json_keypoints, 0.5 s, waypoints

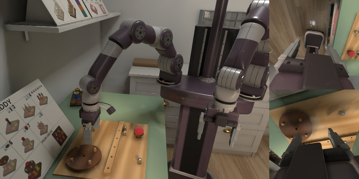R 451 -416 863, -1 -1 -100, -97 -23 1, 94. L 410 55 955, 0 0 -100, 0 -100 0, 94. Base. Camera 1037 -24 1377, -86 -31 -41, -36 93 4
{"right": {"points": [452.4, -415.0, 983.2, 506.9, -403.2, 862.6, 395.9, -429.4, 863.8]}, "left": {"points": [410.4, 54.9, 1075.2, 410.3, -1.8, 955.1, 410.3, 112.2, 955.3]}, "base": [0.0, 0.0, 0.000]}

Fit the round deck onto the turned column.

{"right": {"points": [517.8, -376.1, 966.9, 573.0, -362.2, 846.8, 462.8, -391.4, 847.0]}, "left": {"points": [410.6, 55.0, 1075.1, 410.4, -1.9, 955.0, 410.4, 112.1, 955.1]}, "base": [-0.1, -0.3, 0.001]}
